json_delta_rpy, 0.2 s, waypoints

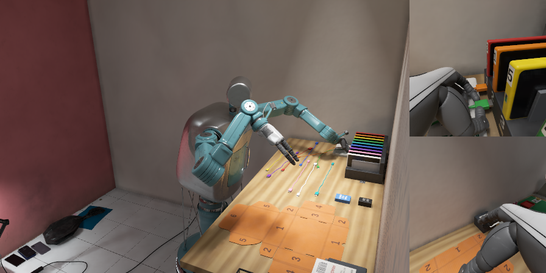R 504 -298 313, 51 35 -79, 56 -83 0, 96, tips 15 -12 123, 21 106 124, 4 106 125. L 628 563 16, 61 15 -78, 19 -98 -4, 4, tips 17 -33 107, 18 -59 109, 7 -45 63. Base. Camera 807 -1431 804, -47 81 -34, 87 49 -5

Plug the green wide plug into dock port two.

{"right": {"position": {"x": 0.2, "y": 0.1, "z": -0.4}, "rotation": {"roll": 0.1, "pitch": 0.1, "yaw": 0.1}, "thumb": {"thumb_x": -0.1, "thumb_y": 0.1, "thumb_z": 0.0}, "index": {"index_x": 0.0, "index_y": -0.1, "index_z": 0.0}, "middle": {"middle_x": 0.0, "middle_y": -0.1, "middle_z": 0.0}}, "left": {"position": {"x": 3.4, "y": 1.3, "z": -1.1}, "rotation": {"roll": 0.0, "pitch": 0.0, "yaw": -1.7}, "grip": 0.01, "thumb": {"thumb_x": 4.9, "thumb_y": -26.7, "thumb_z": -18.3}, "index": {"index_x": 6.2, "index_y": 25.9, "index_z": -19.9}, "middle": {"middle_x": 0.0, "middle_y": 0.4, "middle_z": 0.3}}, "base": {"forward": 0.0, "left": 0.1, "turn_left": 0.0}}
